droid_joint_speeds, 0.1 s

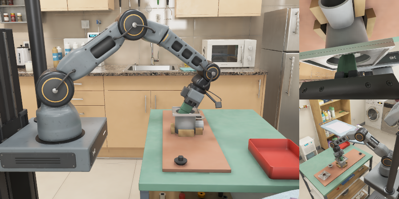R joints -19 47 79 9 82 16, 488 177 92, -48 1 -88, -2 -100 0, 0. Torso joints 530. Base. Camera 387 -820 399, -3 97 -25, 100 3 -1

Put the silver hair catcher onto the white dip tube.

[0.00, -0.16, -0.01, 0.00, 0.17, 0.02, 1.00, 0.001, 0.000, 0.000, 0.00]
